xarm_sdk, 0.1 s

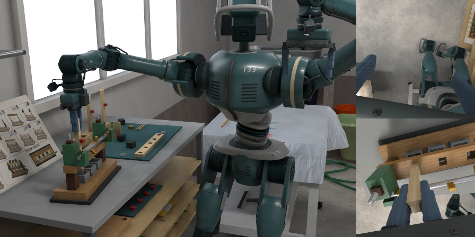R 515 -385 228, -1 0 -100, -94 -33 0, 15. L 299 297 419, 0 0 -100, 0 -100 0, 110. Base. Camera 1498 581 613, -83 -49 -26, -50 86 -2
right.set_servo_cartesian([514.6, -384.8, 228.4, 179.8, 0.3, -70.6])
right.set_gripper_position(119)
left.set_servo_cartesian([299.3, 297.1, 419.3, -180.0, 0.0, 0.0])
left.set_gripper_position(850)
base.move(0.0, 0.0, 0.0)

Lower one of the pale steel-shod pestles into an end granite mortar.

right.set_servo_cartesian([514.1, -385.6, 211.4, 179.8, 0.4, -70.6])
right.set_gripper_position(57)
left.set_servo_cartesian([299.3, 297.4, 419.0, -180.0, 0.0, 0.0])
